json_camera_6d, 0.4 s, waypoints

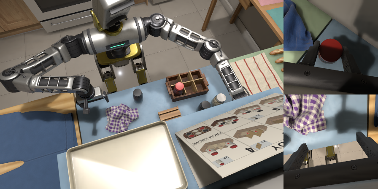R -233 44 935, 4 39 92, -96 27 -7, 110. L 534 183 908, 47 76 45, -76 61 -23, 48. Base. Camera 1849, -4 -39 -92
{"right": {"position": [-0.233, 0.044, 0.935], "rotation": [0.282, 0.879, -0.384, -0.959, 0.275, -0.074], "gripper": 0.110}, "left": {"position": [0.534, 0.183, 0.908], "rotation": [0.448, 0.238, -0.862, -0.761, 0.608, -0.228], "gripper": 0.048}, "base": [0.000, 0.000, 0.000]}

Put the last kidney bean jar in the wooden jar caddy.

{"right": {"position": [-0.233, 0.044, 0.935], "rotation": [0.282, 0.879, -0.384, -0.959, 0.275, -0.074], "gripper": 0.110}, "left": {"position": [0.527, 0.154, 0.903], "rotation": [0.435, 0.253, -0.864, -0.777, 0.591, -0.218], "gripper": 0.038}, "base": [0.000, 0.000, 0.000]}
